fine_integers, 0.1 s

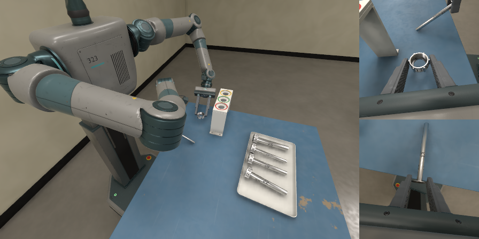R 294 118 78, 0 0 -100, 26 -96 0, 36. L 364 337 53, 24 -80 -55, -96 -29 0, 51. Base. Camera 681 -342 690, -42 60 -68, 84 54 -4
29434,11752,7795,31131,4175,45,3562,36408,33708,5297,18912,-14084,10239,5097,0,0,0

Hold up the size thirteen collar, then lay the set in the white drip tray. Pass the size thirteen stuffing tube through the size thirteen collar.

30078,11859,15154,31105,4194,17,3437,36787,33753,11512,18416,-14407,10063,4105,11,-14,-2
